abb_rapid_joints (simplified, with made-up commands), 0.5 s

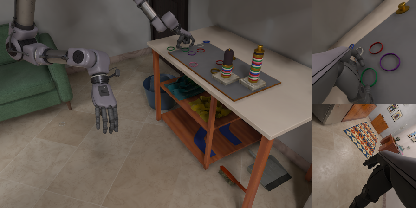R joints -28 12 126 158 72 -147, 299 -288 765, -8 -23 -97, 89 -46 3, 96, tips 15 -12 123, 26 105 124, 5 106 125, -16 106 122, -40 102 103. L joints -45 39 91 -17 -40 103, 175 571 688, 0 0 -100, -49 -87 0, 32, tips 15 -14 110, 24 -78 111, 5 -43 74, -11 -40 66, -27 -38 59. Torso joints 468. Base. Camera 855 -779 1363, -45 66 -59, 84 54 -4
T_ROB_R: MoveAbsJ [-27.9,11.7,125.9,157.6,72.0,-146.8], v10, fine, tool0;
T_ROB_R: g_MoveTo 96.0;
T_ROB_R: Set_thumb [15.0,-12.1,123.1];
T_ROB_R: Set_index [25.9,105.5,124.4];
T_ROB_R: Set_middle [5.0,106.4,125.3];
T_ROB_R: Set_ring [-16.1,106.3,121.7];
T_ROB_R: Set_little [-39.7,102.1,103.2];
T_ROB_L: MoveAbsJ [-45.4,38.6,91.1,-17.1,-40.0,103.3], v10, fine, tool0;
T_ROB_L: g_MoveTo 31.6;
T_ROB_L: Set_thumb [15.3,-14.3,110.1];
T_ROB_L: Set_index [23.7,-78.5,111.4];
T_ROB_L: Set_middle [5.0,-43.3,74.0];
T_ROB_L: Set_ring [-11.3,-39.9,65.6];
T_ROB_L: Set_little [-27.1,-37.9,59.1];
Set_torso [467.9];
Set_base [0.0,0.0,0.0];

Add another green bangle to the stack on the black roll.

T_ROB_R: MoveAbsJ [-27.9,11.7,125.9,157.7,72.1,-146.8], v10, fine, tool0;
T_ROB_R: Set_thumb [15.0,-12.0,123.1];
T_ROB_R: Set_index [25.9,105.4,124.4];
T_ROB_R: Set_middle [5.0,106.3,125.3];
T_ROB_R: Set_ring [-16.1,106.2,121.8];
T_ROB_R: Set_little [-39.7,102.0,103.2];
T_ROB_L: MoveAbsJ [-42.8,36.2,87.7,-18.2,-38.2,101.6], v30, fine, tool0;
T_ROB_L: g_MoveTo 31.5;
T_ROB_L: Set_thumb [15.3,-15.2,109.5];
T_ROB_L: Set_index [23.6,-78.6,111.4];
T_ROB_L: Set_middle [5.0,-43.3,74.1];
T_ROB_L: Set_ring [-11.5,-39.7,65.0];
T_ROB_L: Set_little [-27.4,-37.7,58.7];
Set_base [0.1,-0.1,0.0];
